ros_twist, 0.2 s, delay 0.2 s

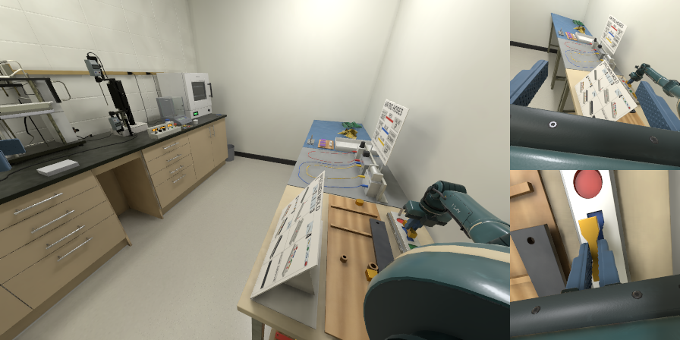R 249 -808 77, 17 -16 -97, -76 -65 -2, 10. L 412 139 518, 34 -94 -7, -93 -35 13, 110. Base. Camera 110 -42 598, 78 -40 -49, -46 -89 0

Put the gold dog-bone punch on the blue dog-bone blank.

right_twist: {linear: {x: 0.000, y: -0.003, z: -0.005}, angular: {x: 0.00, y: 0.00, z: 0.00}}
right_gripper: {position: 0.006}
left_twist: {linear: {x: 0.000, y: 0.000, z: 0.000}, angular: {x: 0.00, y: 0.00, z: 0.00}}
left_gripper: {position: 0.110}
cmd_vel: {linear: {x: 0.000, y: 0.000}, angular: {z: 0.00}}
